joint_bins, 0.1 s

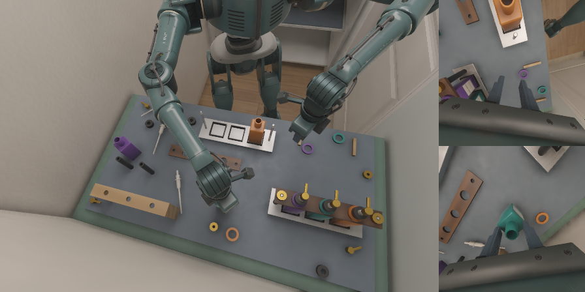R joints 91 19 -94 43 -87 88 -94, 632 -209 126, 0 0 -100, 89 46 0, 45. L joints 112 17 -113 83 113 -78 96, 500 60 179, 0 1 -100, -60 80 0, 32. Torso joints 427. Base. Camera 756 -176 783, -40 -2 -91, 16 98 -9

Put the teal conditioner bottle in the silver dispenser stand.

128 128 128 127 128 128 128 44 128 128 128 128 128 128 128 74 128 128 128 128
